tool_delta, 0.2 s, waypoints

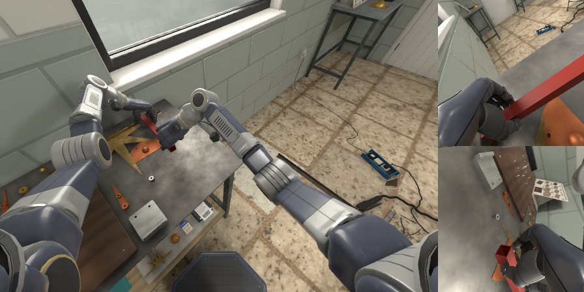R -185 532 410, -36 86 36, -71 0 -71, 9, tips 16 30 124, 16 64 125, 7 45 63, -10 43 56, -22 42 51. L -302 567 548, 11 99 -14, -77 -1 -64, 19, tips 15 -30 124, 20 -64 125, 4 -64 125, -13 -65 122, -27 -64 109. Base. Head 0 53. Camera 622, 0 80 60, 100 0 0

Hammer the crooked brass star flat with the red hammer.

R500501499500500500491t499515495i503485495m500500500r500500500l501499501 L500499498500500499485t503468487i499518493m500507497r500505498l500502500 B500500500
